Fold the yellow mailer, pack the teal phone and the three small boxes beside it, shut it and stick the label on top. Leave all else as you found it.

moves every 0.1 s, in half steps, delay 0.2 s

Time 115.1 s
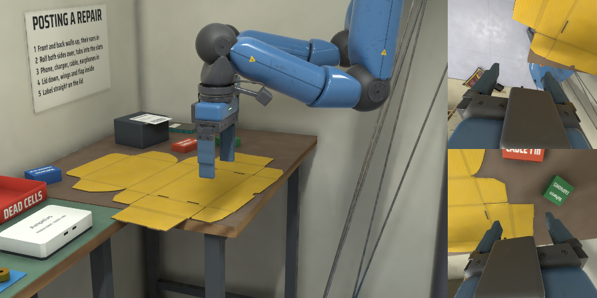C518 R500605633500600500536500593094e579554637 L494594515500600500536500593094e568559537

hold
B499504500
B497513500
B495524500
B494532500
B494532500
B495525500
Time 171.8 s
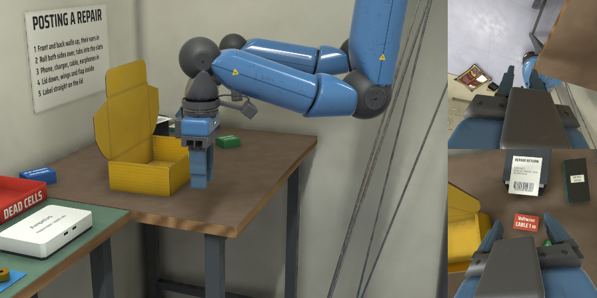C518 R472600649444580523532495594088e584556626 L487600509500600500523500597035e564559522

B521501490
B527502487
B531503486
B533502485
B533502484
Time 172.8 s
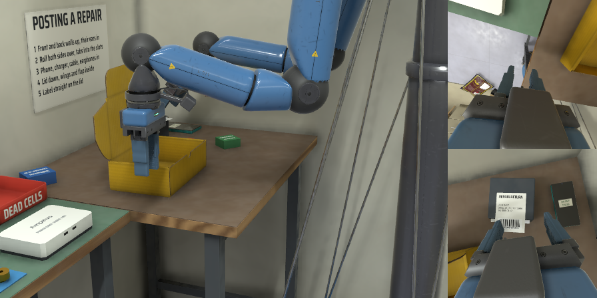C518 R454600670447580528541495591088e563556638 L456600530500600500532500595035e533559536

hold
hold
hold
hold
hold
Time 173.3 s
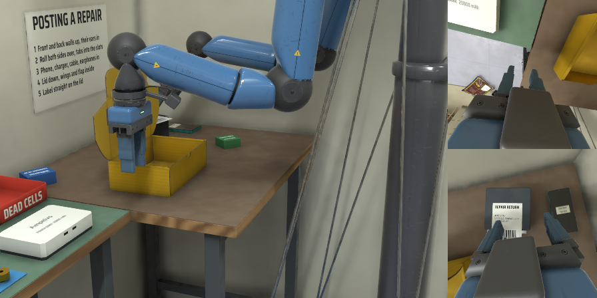C518 R452599673447580529542495591088e561556639 L453599532500600500533500594035e530559537

hold
hold
hold
hold
hold
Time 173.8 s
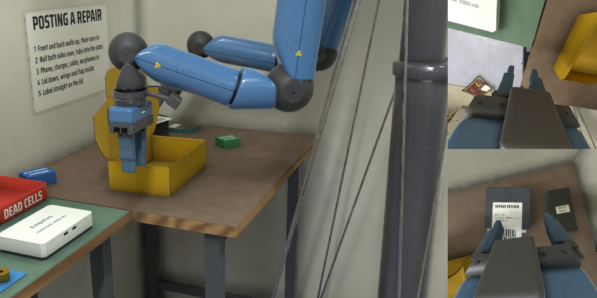C518 R452600673447580529542495591088e561556639 L452600532500600500533500594035e530559537

R520504544496502492500 L529494475
R537510589490502484500 L552490455
R534522605486502477500 L539492470
R525534602484500472500
R514540597480498469500 L500500500
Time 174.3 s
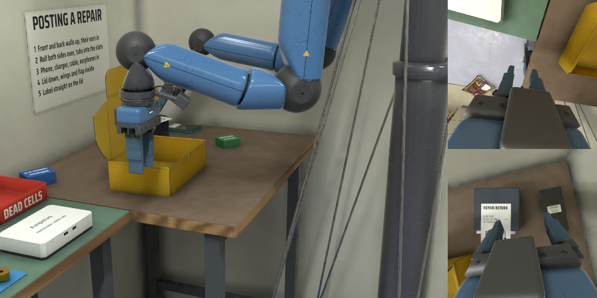C518 R457602688456587524543496590088e557554644 L460598526500600500533500594035e536560537

R507540586480498471500
R502524553487500481500
R503506518496500492500
hold
hold
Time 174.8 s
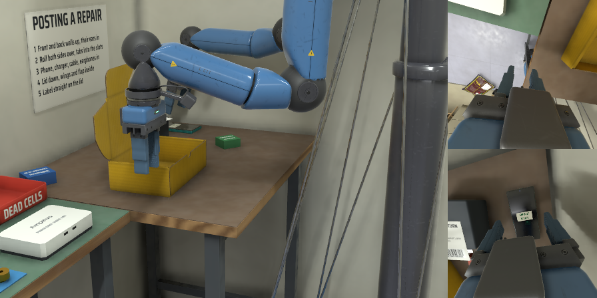C518 R459610706475596511541501591088e543545659 L459598526500600500533500594035e536560537

hold
R498502499 L500500500
hold
hold
L500500500
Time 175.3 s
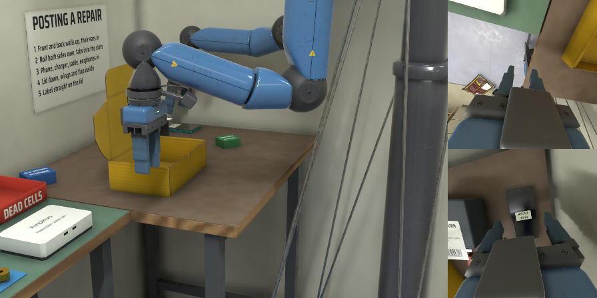C518 R460610706475596511541500591088e543545659 L460598526500600500533500594035e536560537

hold
hold
hold
R504524501
R505548504500500500493
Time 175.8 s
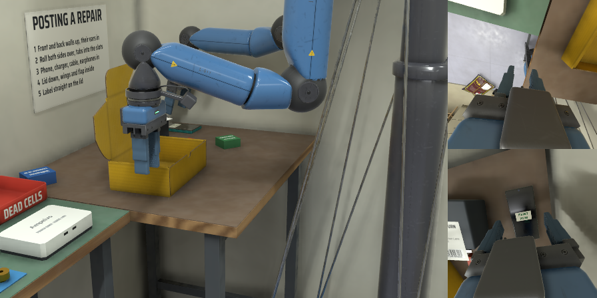C518 R460610706475596512541500591088e543545659 L460598526500600500533500594035e536560537

R505552504
R503544503
R504536501
R503526499
R501514498500500500493
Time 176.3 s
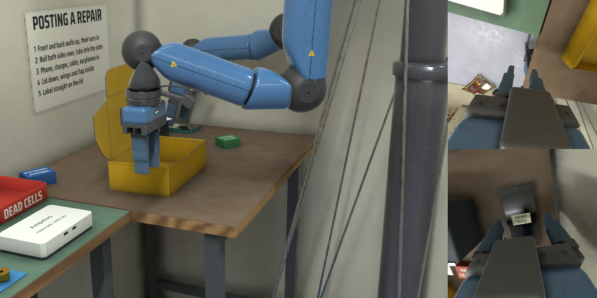C518 R461622706475596511541500591081e541544660 L460598526500600500533500594035e536560537

hold
R500500500500500500493
hold
hold
hold
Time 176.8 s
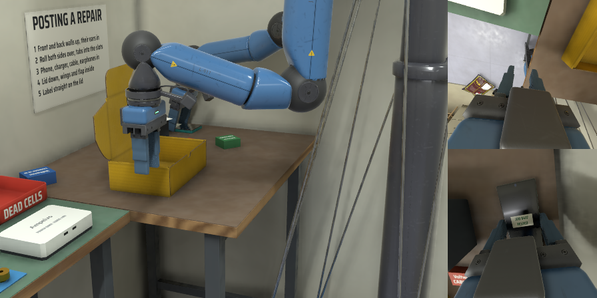C518 R461624706475596511541500591072e541543660 L460598526500600500533500594035e536560537

R500500500500500500493
R502500501500500500504
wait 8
R497500501
hold
hold
hold
R504464489499492504500
R510430476500482506500
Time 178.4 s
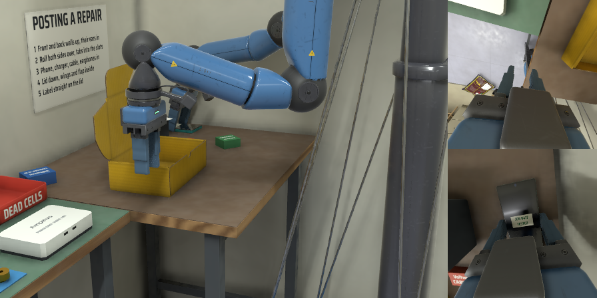C518 R461624706475596511541500591072e541543661 L460598526500600500533500594035e536560537

R523420453501474511500
R531428428500466513500
R536442411503460511500
R534456404504460508500
R534474398505458504500
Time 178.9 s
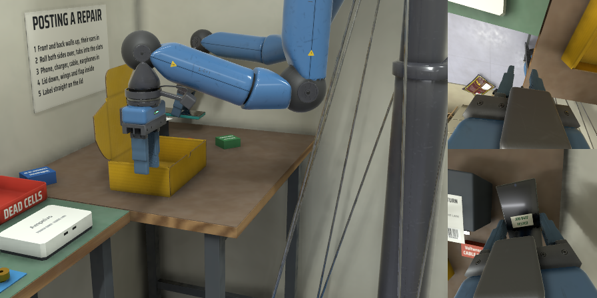C518 R467606691464593504515502599072e558554649 L460598526500600500533500594035e536560537

R531484394506454502500
R530492392508454500500
R528496391510454501500
R526498391508454500500
R524498390509452499500
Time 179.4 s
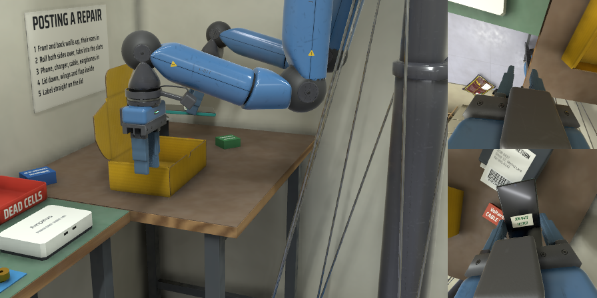C518 R475603666463593496478495597072e572559638 L460598526500600500533500594035e536560537

R516498390509452499500
R507498389507454498500
R492498391503456497500
R477498392501458496500
R466498395500460494500
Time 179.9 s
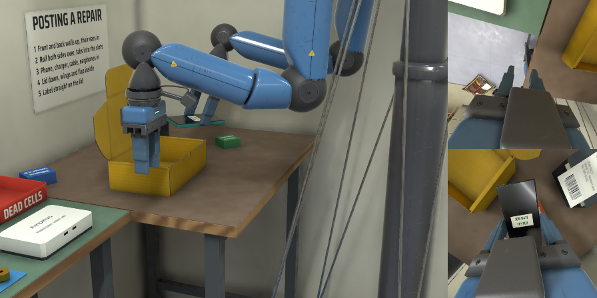C518 R479602635468594488439489578072e576559634 L460598526500600500533500594035e536560537

R457498396499462491500
R453496397497464491500
R452496399497464491500
R449498400497464491500
R453498410499468491500
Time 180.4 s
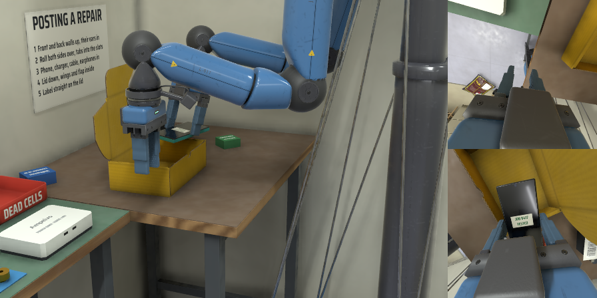C518 R469602607481596478414495550072e556555629 L460598526500600500533500594035e536560537

R471496445497480495500
R491496482
R500498500
hold
R499504502
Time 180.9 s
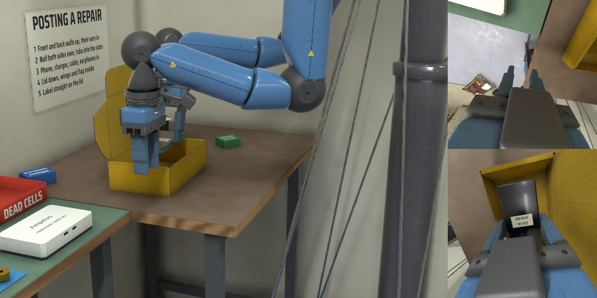C518 R461602591491596474406500533072e544549624 L460598526500600500533500594035e536560537

R499534502
R500564500
R500576500
R500572500
R500554500
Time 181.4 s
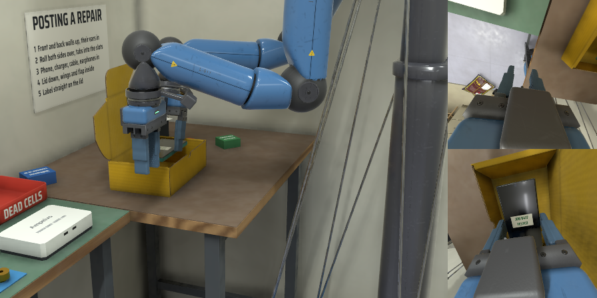C518 R461612591491596474406500533072e543549624 L460598526500600500533500594035e536560537

R500534500502500501510
R502516501
hold
hold
hold
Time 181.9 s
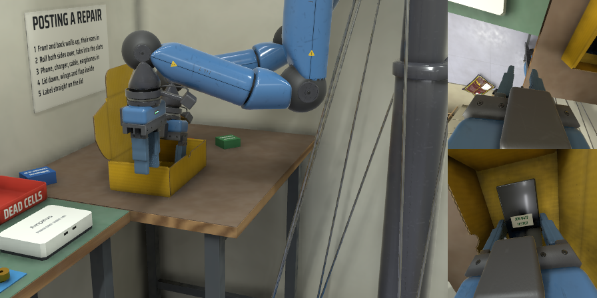C518 R460623591491596474406500533081e542548623 L460598526500600500533500594035e536560537

R500500500
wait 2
R500466500
R500432500
R502420501
R505424506500502500494
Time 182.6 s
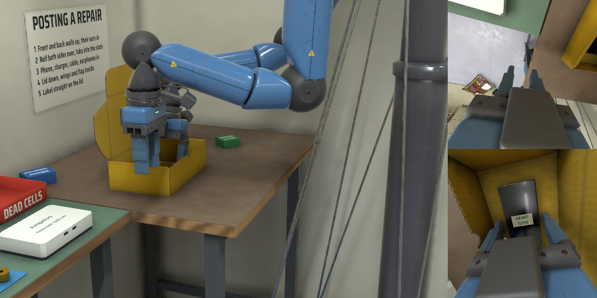C518 R460616591491596474406500533082e543549624 L460598526500600500533500594035e536560537

R510434535504506501500
R520450571508512500488
R526474596509516499500
R531498608511518497500
R532512613512518495500
